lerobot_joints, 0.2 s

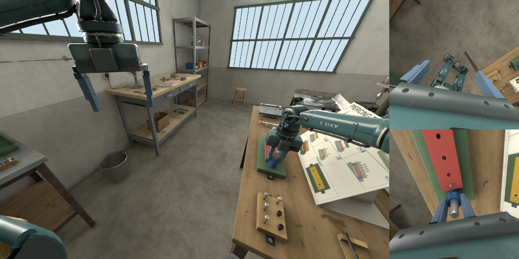R joints 99 27 -113 61 -73 78 41, 595 -218 71, 0 1 -100, -18 -98 -1, 30. L joints 148 51 -113 101 -52 107 -104, 369 257 361, 1 0 -100, 46 -89 0, 110. Torso joints 373. Base. Camera 117 21 473, 83 20 -53, 23 -97 0
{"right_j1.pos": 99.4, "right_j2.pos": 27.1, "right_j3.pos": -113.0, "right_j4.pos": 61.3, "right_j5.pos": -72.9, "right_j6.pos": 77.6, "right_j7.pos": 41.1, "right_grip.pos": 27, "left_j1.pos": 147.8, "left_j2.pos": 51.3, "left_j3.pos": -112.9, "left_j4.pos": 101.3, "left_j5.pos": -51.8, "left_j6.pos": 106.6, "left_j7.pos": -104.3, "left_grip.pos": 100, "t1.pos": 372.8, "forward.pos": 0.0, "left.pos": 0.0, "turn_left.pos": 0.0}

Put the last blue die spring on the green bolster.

{"right_j1.pos": 99.4, "right_j2.pos": 27.1, "right_j3.pos": -113.0, "right_j4.pos": 61.2, "right_j5.pos": -72.9, "right_j6.pos": 77.6, "right_j7.pos": 41.1, "right_grip.pos": 41, "left_j1.pos": 147.8, "left_j2.pos": 51.3, "left_j3.pos": -112.9, "left_j4.pos": 101.2, "left_j5.pos": -51.8, "left_j6.pos": 106.5, "left_j7.pos": -104.3, "left_grip.pos": 65, "t1.pos": 372.8, "forward.pos": 0.0, "left.pos": 0.1, "turn_left.pos": 0.0}
